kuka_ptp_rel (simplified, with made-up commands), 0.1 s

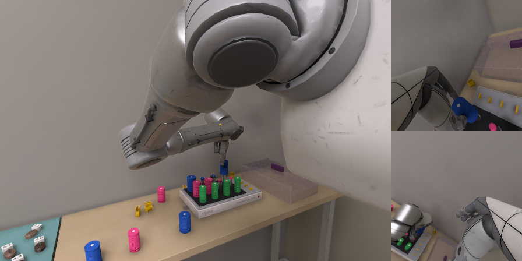R joints 91 72 -46 122 -95 99 -111, 485 -180 530, 0 0 -100, 100 0 0, 104, tips 9 -10 133, 25 112 135, 7 113 135, -11 113 131. L joints 56 18 -68 91 31 -65 48, 646 -106 136, 0 0 -100, -81 58 0, 19, tips 14 -25 134, 17 -72 135, 7 -49 68, -11 -47 60. Torso joints 827. Base. Camera -109 379 466, 88 -42 -21, -43 -90 -2

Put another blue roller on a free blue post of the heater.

L: PTP_REL {A1 -0.59, A2 -0.31, A3 -0.28, A4 -0.86, A5 -0.60, A6 0.83, A7 -0.14}
L: GRIP(4.0)
